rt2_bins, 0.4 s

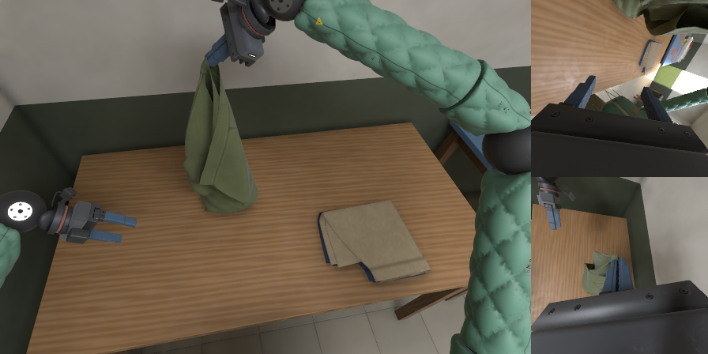R 776 165 585, 31 64 -70, 88 8 46, 2. L 589 437 249, 0 -76 -65, 0 -65 76, 80. Base. Camera 205 163 913, 59 -13 -79, -17 -98 3

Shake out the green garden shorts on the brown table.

0 128 128 127 128 128 128 255 129 128 128 128 128 128 69 128 128 128
